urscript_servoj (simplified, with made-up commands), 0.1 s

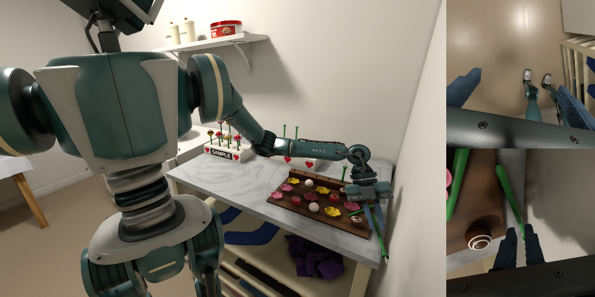R joints 18 39 139 82 -68 -72 -87, -235 -593 41, -54 14 -83, -69 -64 33, 13. L joints 82 58 -74 97 -93 100 -142, 473 317 269, 0 0 -100, 0 -100 0, 110. Torso joints 490. Base. Camera -513 -33 508, 87 -32 -38, -38 -92 -8
right: servoj([0.3222, 0.6758, 2.4313, 1.4236, -1.1906, -1.2515, -1.5253])
right: rq_move(226)
left: servoj([1.4386, 1.0202, -1.2937, 1.6955, -1.6191, 1.7421, -2.4792])
left: rq_move(0)
set_torso([0.490])
set_base([0.000, 0.000, 0.0000])

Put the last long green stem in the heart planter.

right: servoj([0.2763, 0.6507, 2.4223, 1.3910, -1.1517, -1.2706, -1.4933])
left: servoj([1.4401, 1.0197, -1.2932, 1.6948, -1.6184, 1.7440, -2.4792])
